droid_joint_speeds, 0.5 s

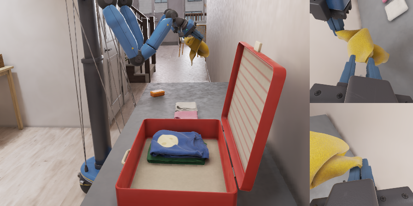R joints -23 18 124 -4 -88 -52, 592 -17 391, 77 25 -59, 64 -39 66, 7. L joints 6 10 137 44 -105 -106, 498 112 397, 52 -62 -59, -53 31 -79, 27. Torso joints 766. Base. Camera 529 -1787 574, -13 94 -32, 99 12 -4

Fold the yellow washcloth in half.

[-0.17, 0.13, -0.05, -0.47, -0.20, -0.13, 1.00, 0.18, -0.09, 0.03, 0.24, 0.03, 0.51, 0.53, 0.000, 0.000, 0.000, 0.000]
